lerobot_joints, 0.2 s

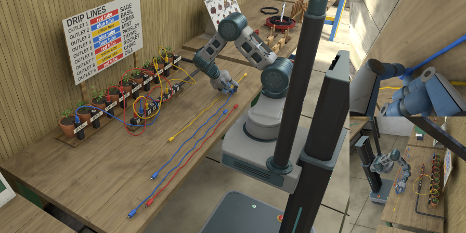R joints 81 -84 45 110 47 39 -32, 356 -356 20, -33 -58 -75, 91 1 -40, 3, tips 0 -20 158, -17 0 123, 0 2 149, 23 0 94. Torso joints 545. Base. Camera -217 1057 916, 45 -68 -58, -84 -54 -1
{"j1.pos": 81.5, "j2.pos": -83.8, "j3.pos": 44.9, "j4.pos": 110.0, "j5.pos": 47.0, "j6.pos": 39.3, "j7.pos": -32.1, "grip.pos": 2, "thumb_x.pos": 0.0, "thumb_y.pos": -20.2, "thumb_z.pos": 157.7, "index_x.pos": -17.3, "index_y.pos": 0.0, "index_z.pos": 122.5, "middle_x.pos": 0.0, "middle_y.pos": 1.7, "middle_z.pos": 148.5, "ring_x.pos": 22.7, "ring_y.pos": 0.0, "ring_z.pos": 93.9, "t1.pos": 545.4, "forward.pos": 0.0, "left.pos": 0.0, "turn_left.pos": 0.0}

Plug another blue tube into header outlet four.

{"j1.pos": 81.5, "j2.pos": -83.7, "j3.pos": 46.5, "j4.pos": 109.8, "j5.pos": 46.1, "j6.pos": 38.0, "j7.pos": -30.8, "grip.pos": 0, "thumb_x.pos": 0.0, "thumb_y.pos": -5.6, "thumb_z.pos": 150.5, "index_x.pos": -23.5, "index_y.pos": 0.0, "index_z.pos": 112.7, "middle_x.pos": 0.0, "middle_y.pos": -11.6, "middle_z.pos": 138.5, "ring_x.pos": 23.6, "ring_y.pos": 0.0, "ring_z.pos": 98.4, "t1.pos": 545.4, "forward.pos": 0.0, "left.pos": 0.0, "turn_left.pos": 0.0}
